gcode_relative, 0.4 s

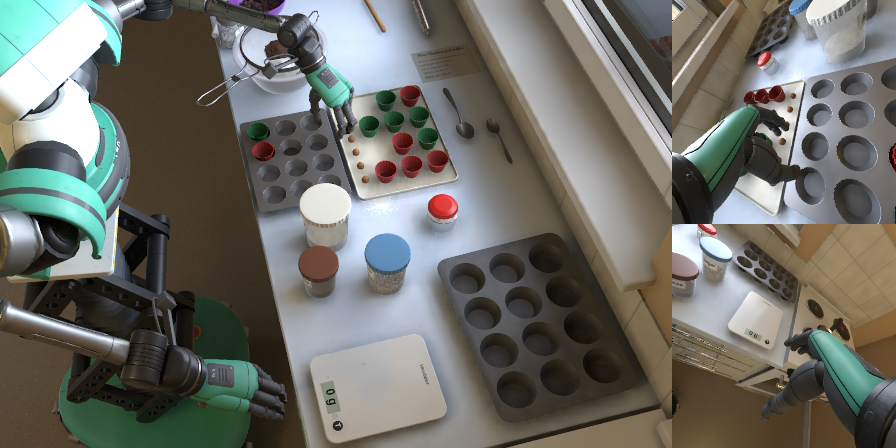R 297 -435 193, 0 0 -100, 100 0 0, 96, tips 15 -12 123, 21 106 124, 4 106 125, -13 107 122, -28 104 102. L 498 245 60, -1 0 -100, -71 71 1, 58, tips 15 -10 125, 24 -83 126, 6 -83 125, -10 -41 65, -21 -39 59. Base. Camera 421 -931 1338, 4 58 -82, 99 -10 -2

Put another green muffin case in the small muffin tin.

T2 G91 G1 X71.2 Y15.3 Z-1.0 A0.1 B0.0 C-0.2 S57.8
